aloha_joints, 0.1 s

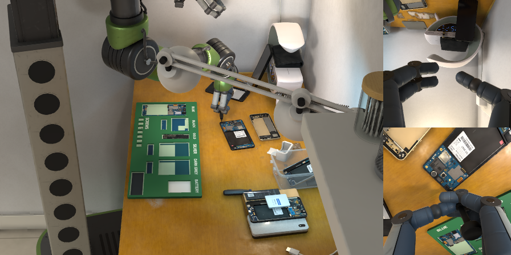R joints -32 -5 79 18 -37 153, 394 0 48, -2 -1 -100, -66 -75 2, 0, tips 0 4 125, 12 -2 128, -12 3 128. L joints -18 -31 128 -46 -57 -61, 438 165 302, 71 -29 -64, 35 94 -4, 24, tips 0 21 130, 12 -20 130, -12 -20 130. Torso joints 792. Base. Camera -116 -1398 1054, 23 78 -58, 96 -28 0
[-0.318, -0.544, 2.238, -0.800, -0.990, -1.056, 0.19, 0.000, 0.021, 0.130, 0.012, -0.020, 0.130, -0.012, -0.020, 0.130, -0.561, -0.095, 1.377, 0.308, -0.645, 2.676, 0.00, 0.000, 0.004, 0.125, 0.012, -0.002, 0.128, -0.012, 0.003, 0.128, 0.792, 0.000, 0.000, 0.000]

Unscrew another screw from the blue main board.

[-0.317, -0.544, 2.238, -0.800, -0.990, -1.056, 0.19, 0.000, 0.021, 0.130, 0.012, -0.020, 0.131, -0.012, -0.020, 0.130, -0.563, -0.091, 1.365, 0.310, -0.637, 2.674, 0.00, 0.000, 0.018, 0.112, 0.012, -0.016, 0.119, -0.012, -0.009, 0.120, 0.792, 0.000, 0.000, 0.000]
